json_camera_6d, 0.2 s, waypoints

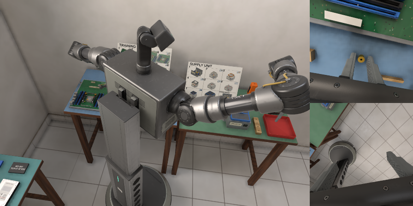R 542 47 1102, -5 69 73, 74 51 -43, 110. L -318 -31 1754, -5 69 73, 13 -72 69, 25. Base. Camera 2129, 4 -69 -73
{"right": {"position": [0.542, 0.047, 1.102], "rotation": [0.669, -0.518, 0.533, 0.742, 0.510, -0.435], "gripper": 0.110}, "left": {"position": [-0.318, -0.031, 1.754], "rotation": [-0.990, -0.129, 0.059, 0.134, -0.715, 0.686], "gripper": 0.025}, "base": [0.000, 0.000, 0.000]}

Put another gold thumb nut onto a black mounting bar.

{"right": {"position": [0.542, 0.047, 1.102], "rotation": [0.669, -0.518, 0.533, 0.742, 0.510, -0.435], "gripper": 0.110}, "left": {"position": [-0.318, -0.031, 1.754], "rotation": [-0.990, -0.129, 0.059, 0.134, -0.716, 0.685], "gripper": 0.000}, "base": [0.000, 0.000, 0.000]}
